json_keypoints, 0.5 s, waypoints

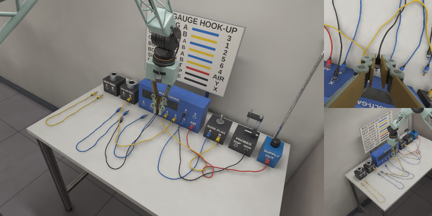R 872 -10 140, -1 1 -100, -18 98 1, 11. Base. Camera 193 -384 754, 70 37 -62, 52 -85 8
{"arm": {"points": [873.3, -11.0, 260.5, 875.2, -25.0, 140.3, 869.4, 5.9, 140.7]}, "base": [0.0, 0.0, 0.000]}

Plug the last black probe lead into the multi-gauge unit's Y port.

{"arm": {"points": [907.1, -132.5, 259.1, 907.3, -142.3, 139.1, 906.5, -122.0, 139.2]}}
